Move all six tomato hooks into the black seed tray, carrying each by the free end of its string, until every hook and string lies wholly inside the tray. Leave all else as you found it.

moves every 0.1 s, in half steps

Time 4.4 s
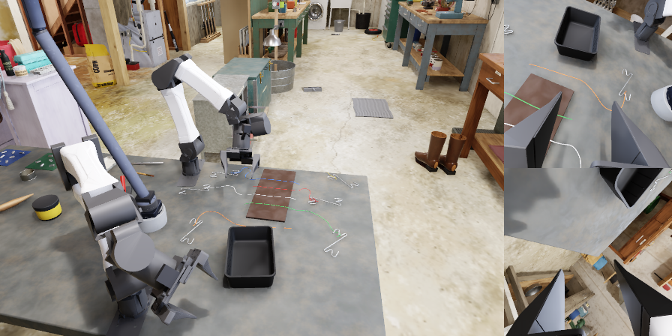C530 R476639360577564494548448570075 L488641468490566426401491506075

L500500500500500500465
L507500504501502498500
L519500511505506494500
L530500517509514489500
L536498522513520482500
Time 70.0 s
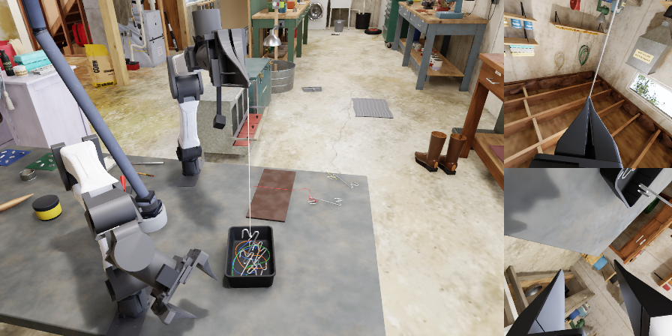C530 R476639360577564494548448570075 L504551396546489412589500546000

L502564523524498512500
L504564555524498515500
L505562585523498514500
L502558585519496511500
L493558565517496511500
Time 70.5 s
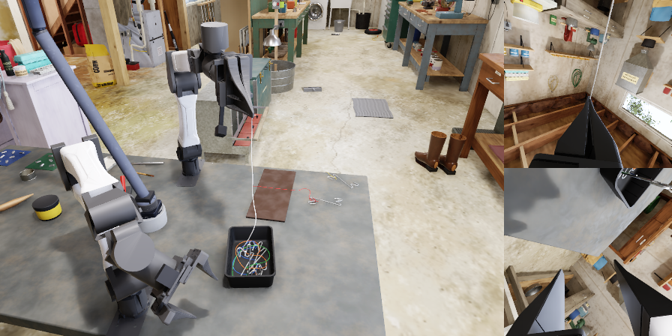C530 R476639360577564494548448570075 L506568407547511413588499548000

L482566537518498513500
L480576525520498514500
L480582517521498512500
L479588513523500514500
L475592505523502514500
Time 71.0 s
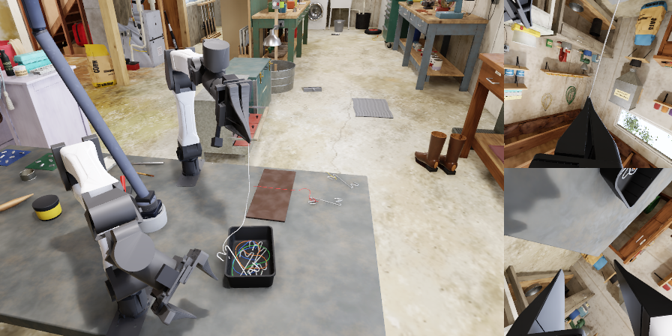C530 R476639360577564494548448570075 L502586412546529416588499548000

L478596498524504515500
L480594483523502516500
L486592470521500515500
L488604467524500515500
L493610471528500516500
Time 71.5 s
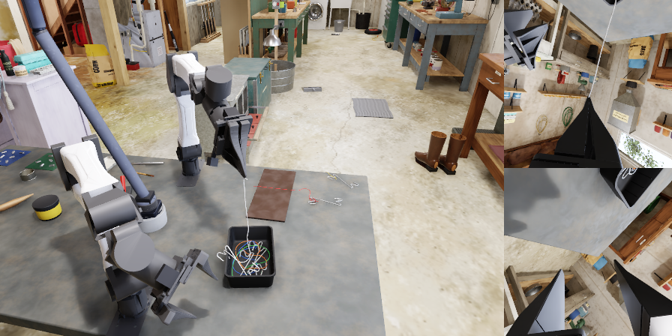C530 R476639360577564494548448570075 L499606408541547422589500546000

L503608481528500516500
L512602489526500516500
L515600497524500515500
L519602508524500515500
L518614523527498515500
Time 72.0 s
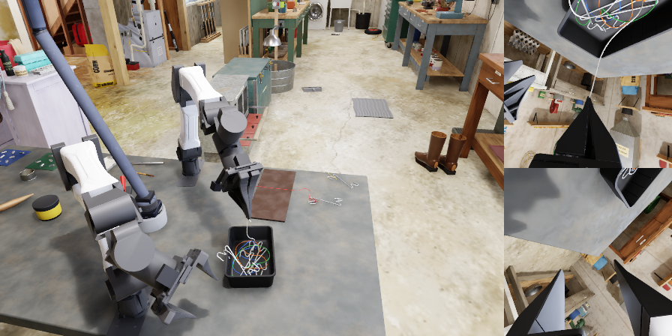C530 R476639360577564494548448570075 L500631406534567434589500545000

L512624533527498515500
L502626535523498514500
L494622532518498510500
L489604522
L490584515
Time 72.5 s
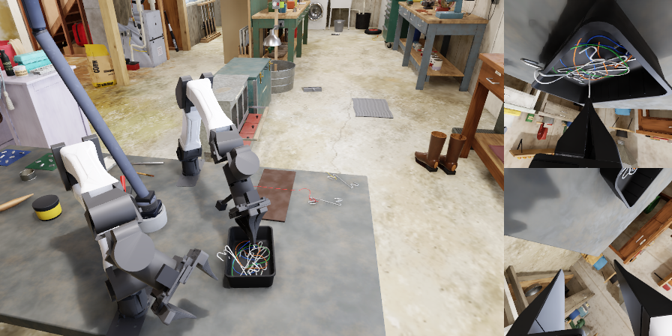C530 R476639360577564494548448570075 L500655412529578445588500547000

L497554510503498503500
hold
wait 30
L496498502500500500500
L493478499496500499500
L488444495493500496500
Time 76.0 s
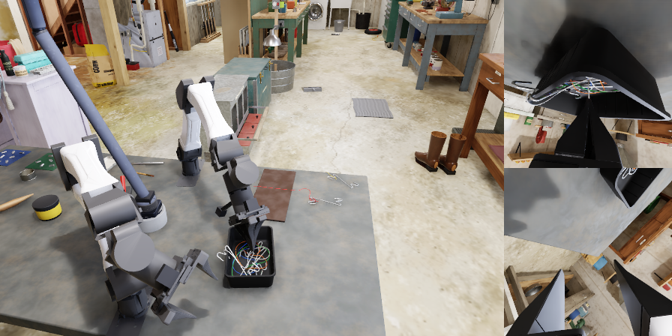C530 R476639360577564494548448570075 L500660413529579445588500547000

L482408490488502495500
L476380488487502494500
L476368488484502492500
L475366490484502492500
L475370492482502493500
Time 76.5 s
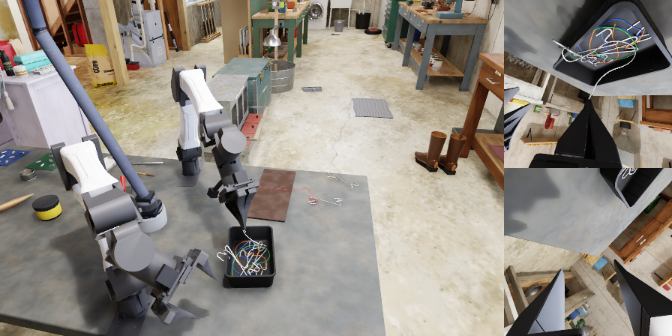C530 R476639360577564494548448570075 L495638412531573439589500545000

L475374495482500493500
L477378499482500493500
L474378500482502493500
L476376498481502492500
L474374500479500491500
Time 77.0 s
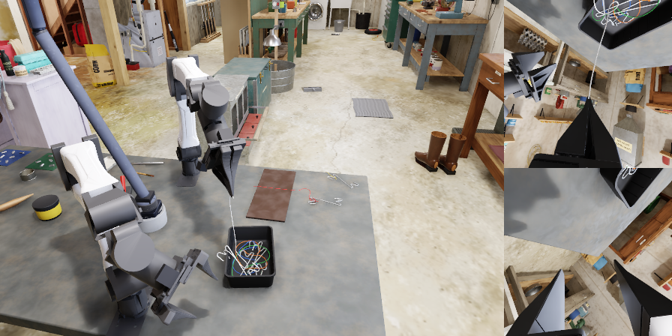C530 R476639360577564494548448570075 L490613410532563429590501543000

L473372501479500491500
L472374503479500491500
L473376504479500491500
L475386505479500491500
L476394506479500491500
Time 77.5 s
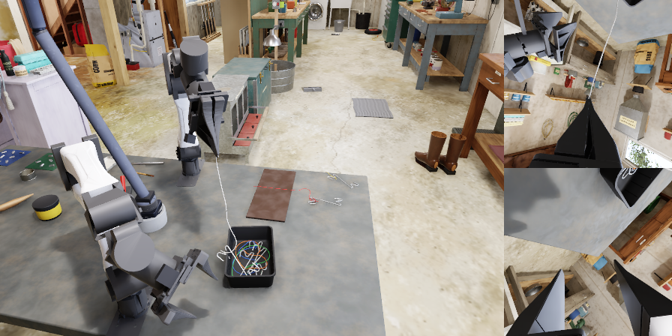C530 R476639360577564494548448570075 L485587409536548420591501541000

L479406506476500491500
L482412506476498491500
L486422504476498491500
L490432502479498491500
L495438506481498492500
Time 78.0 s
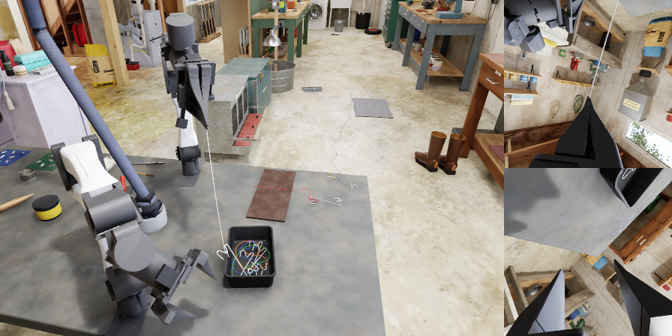C530 R476639360577564494548448570075 L482572408538534414591502541000

L500444510484498492500
L508460512489498494500
L518478515494496495500
L528486523495496496500
L538488529497494497500
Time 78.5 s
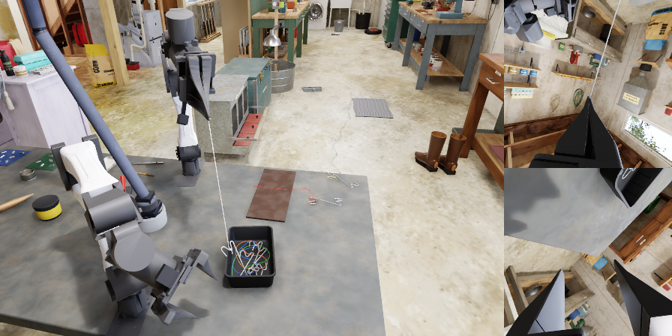C530 R476639360577564494548448570075 L485569410541530414590501543000

L541490532500494497500
L537492533503496500500
L534490534503496500500
L534484534501496498500
L537482531500496497500
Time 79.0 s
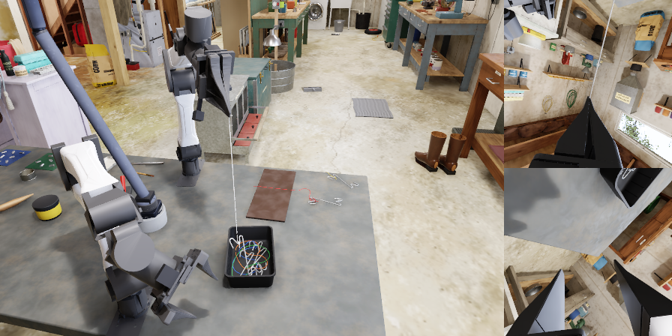C530 R476639360577564494548448570075 L494570416545533417588501548000

L538488529500496497500
L535492527500496500500
L529496521500496500500
L522496518501498498500
L513496513
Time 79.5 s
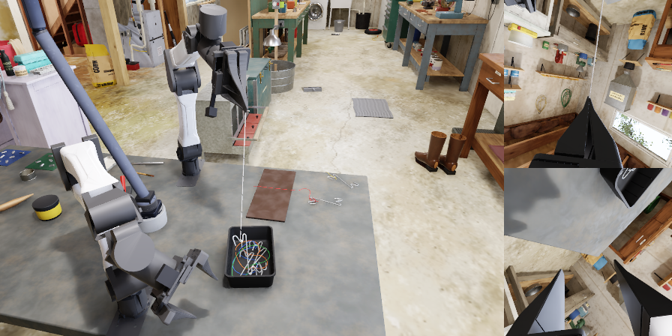C530 R476639360577564494548448570075 L502570420548534419586500551000

L507496511
hold
hold
hold
hold
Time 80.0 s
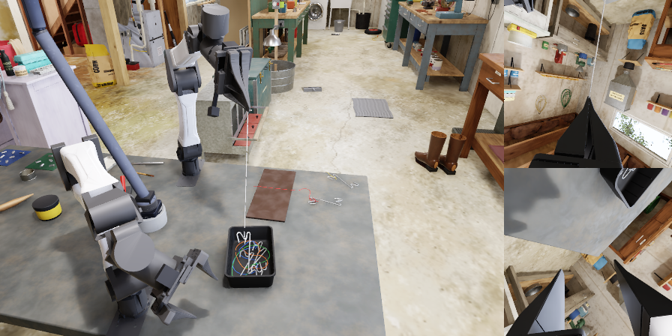C530 R476639360577564494548448570075 L503570421548534419586500551000

hold
hold
hold
L501500506
L500504503503500500500
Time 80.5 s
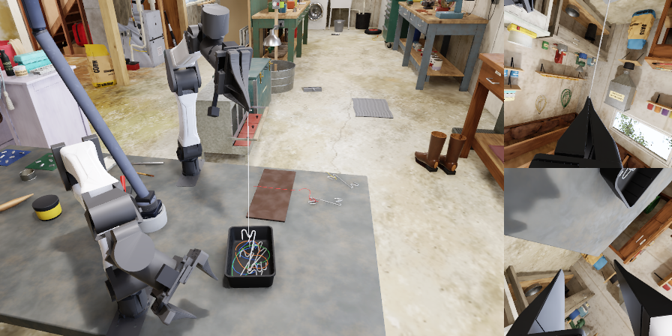C530 R476639360577564494548448570075 L503570421548534419586500551000

L500512503506500502500
L499518502507502504500
L498524496507502504500
L500532490509502505500
L500546484513500506500
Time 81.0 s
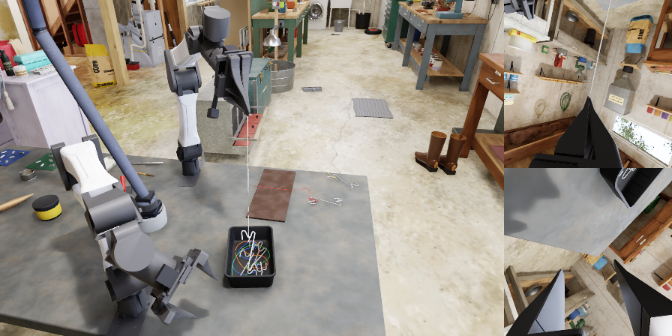C530 R476639360577564494548448570075 L502573420547538420586500550000

L498562477516500508500
L496580471518502510500
L494592469519502511500
L496598468518500513500
L498596467515500510500
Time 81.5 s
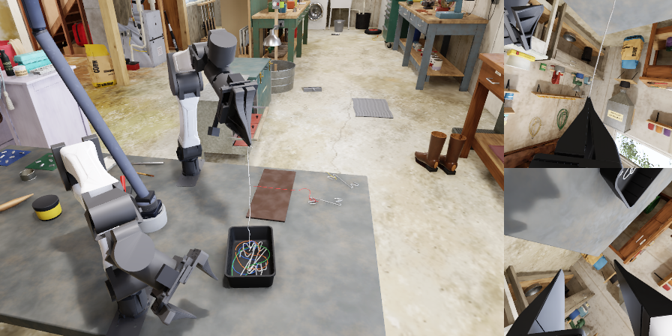C530 R476639360577564494548448570075 L502589415543551426587499550000

L499600476514500509500
L499604486515502510500
L499608494515502510500
L499608502515502510500
L498610506515502510500
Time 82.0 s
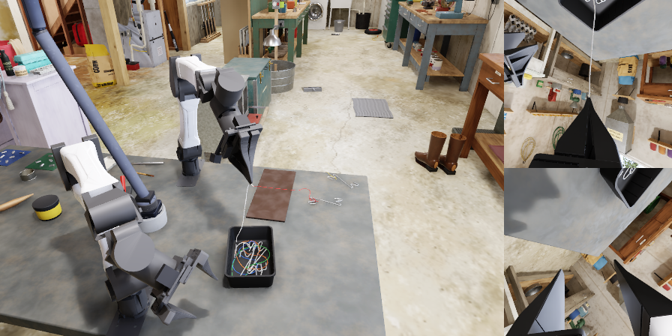C530 R476639360577564494548448570075 L502612413539562432587499549000

L501608508514502509500
L507610511514502509500
L507612514514502509500
L505610509512502507500
L502604507512502507500
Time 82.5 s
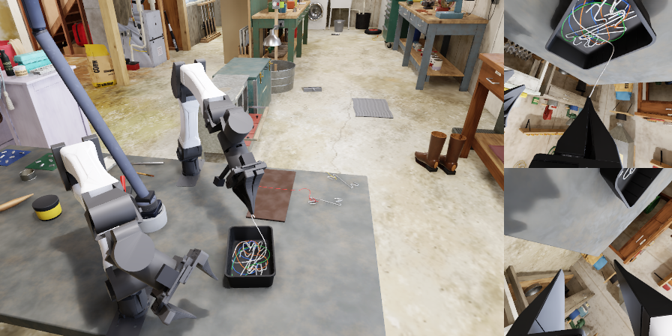C530 R476639360577564494548448570075 L501635416534571438588500548000

L498594499511502506500
L497586495511502506500
L495578488509502505500
L496570483509502505500
L495562481
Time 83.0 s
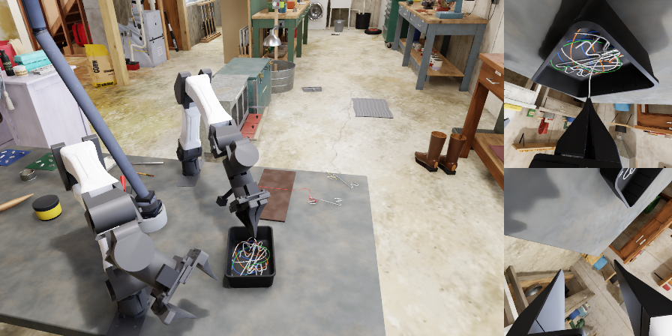C530 R476639360577564494548448570075 L501652414531576443588500547000

L494550476
L496530473
L498514477499500502500
L503506481
hold
